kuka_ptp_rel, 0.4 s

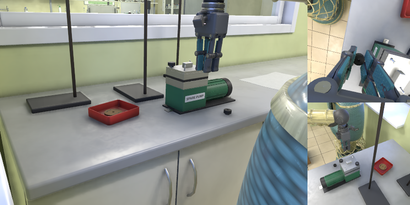R joints 144 57 60 117 -58 -93 -35, 578 -272 176, 1 0 -100, 100 -3 1, 21. Torso joints 446. Camera 33 302 320, 77 -54 -32, -57 -82 2

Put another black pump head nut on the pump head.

PTP_REL {A1 -5.56, A2 -2.20, A3 6.66, A4 -6.31, A5 -0.93, A6 -3.58, A7 -44.08}
GRIP(0.1)
